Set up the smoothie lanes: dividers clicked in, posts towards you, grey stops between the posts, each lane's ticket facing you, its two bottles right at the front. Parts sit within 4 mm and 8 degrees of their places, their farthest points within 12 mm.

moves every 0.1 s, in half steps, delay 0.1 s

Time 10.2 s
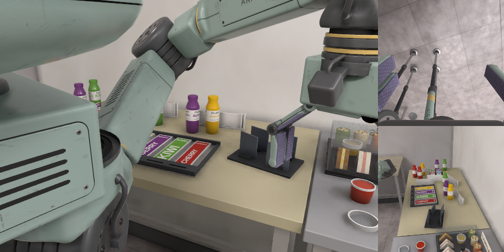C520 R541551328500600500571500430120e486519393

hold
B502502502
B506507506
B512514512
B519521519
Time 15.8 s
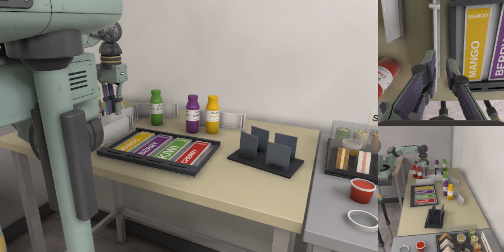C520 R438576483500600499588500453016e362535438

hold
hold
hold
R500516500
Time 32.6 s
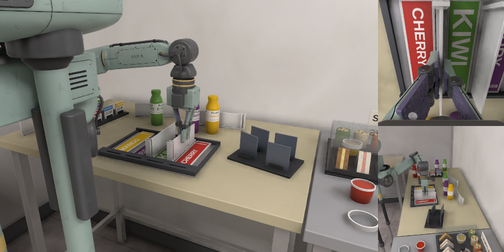C520 R495587455499600500409499541003e409540476

R500512500
R500512500
R500514500
R500520500
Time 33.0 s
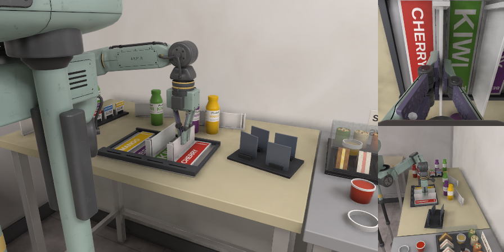C520 R495589454500600500409500541003e409541476

R500524500e498504501
R501502502500500500500
hold
R500502500
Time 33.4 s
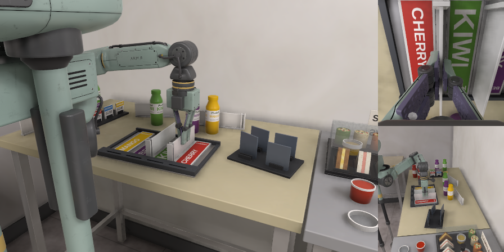C520 R495589454500600500409500541003e408541476

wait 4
R500500500
hold
hold
R500500500500500500510
hold
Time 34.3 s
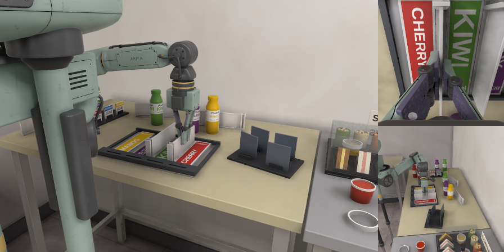C520 R495589454500600500409500541003e408541476

hold
hold
R500488500
R500464500
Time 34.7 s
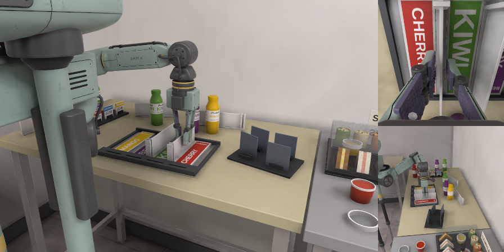C520 R495588454500600500409500541016e408541476

R496448510500494500500
R490446528500482500500
R483448559500464500500
R474450589501444502500e467466477
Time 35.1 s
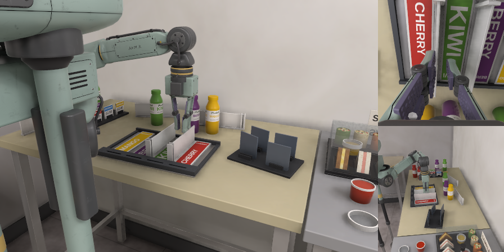C520 R493577461500600500404500528016e406536474

R467452609501430502500e465462473
R462454619500424500500e470468475
R461458622500424500500e481472480
R462460624503422501500e493470483
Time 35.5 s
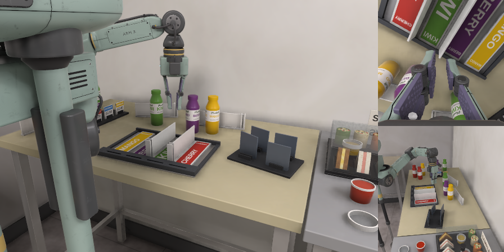C520 R486568482500600499402500482016e401531470

R463462621503422501500e504470488
R462466624503422501500e512474493
R460474629503418501500e523478499
R462482628503418501500e533484506
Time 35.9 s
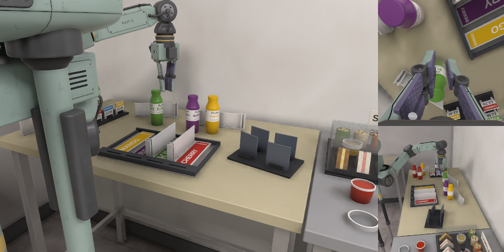C520 R477559511500600499432499427016e403524468

R462498628503418501500e540496514
R463516621503424501500e542508519
R467542609503432501500e537522522
R476568583503448501500e521534520
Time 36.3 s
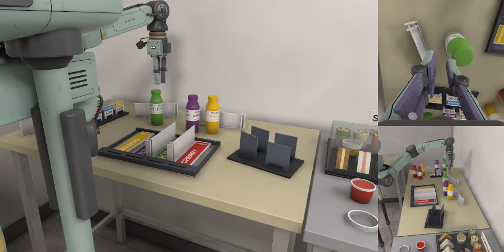C520 R469562536500600498481499402016e412525472

R484580556503464501500e507538517
R492572529503482501500e494532511
R500550511e491518504
R501522502e492508501
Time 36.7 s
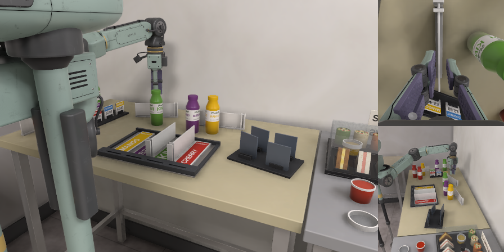C520 R467575543500600499497499400016e412531474

hold
hold
hold
R498518501
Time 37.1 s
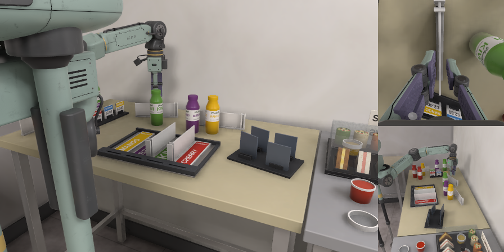C520 R467576543500600500497500400016e412532474

R496534502502498499500
R496546502
R498546501500500500500
R498542501
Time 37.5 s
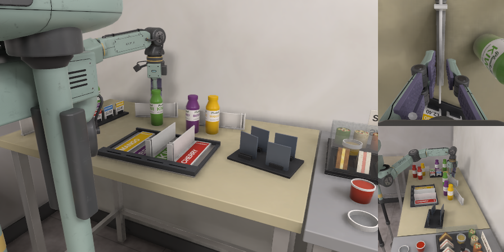C520 R466584544500600500498500400016e409535475

R498534501500500500484e494512502
R500520500e498504501
hold
R500500500
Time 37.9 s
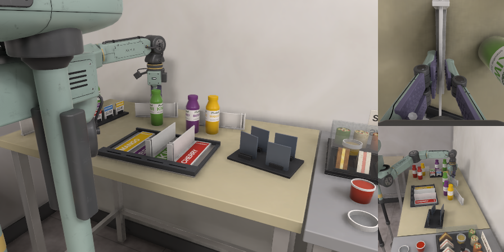C520 R466590544500600500498500400007e408538475

hold
hold
hold
hold
